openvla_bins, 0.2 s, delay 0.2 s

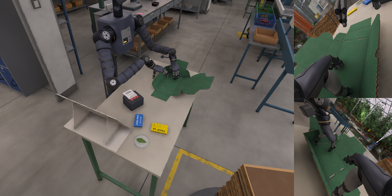R 111 -182 1417, 13 72 68, 99 -15 -3, 96, tips 15 -11 124, 21 104 125, 4 104 126, -13 105 122, -28 103 103. L 240 -208 1582, -3 74 67, -28 -65 70, 72, tips 15 -2 124, 21 -90 126, 4 -88 125, -12 -91 122, -28 -92 108. Base. Camera 1721, 4 -74 -68

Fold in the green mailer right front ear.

127 127 129 128 128 128 255 128 128 128 128 128 128 128 128 128 128 128 128 128 128 128 128 128 128 128 128 128 192 128 127 128 128 127 128 129 127 128 128 128 128 128 128 128 128 128 128
